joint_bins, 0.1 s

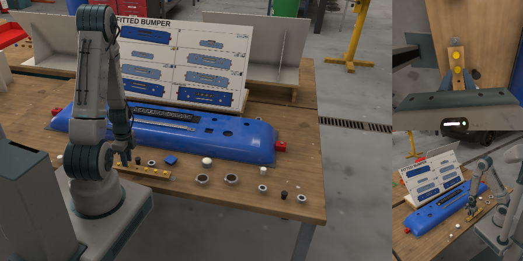R joints -19 30 1 145 -5 6 -76, 336 95 47, 0 0 -100, 99 16 0, 26. Torso joints 578. Base. Camera -457 -559 890, 75 33 -57, 41 -91 0

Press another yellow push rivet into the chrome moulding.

127 131 128 128 128 125 128 59 128 128 128 128
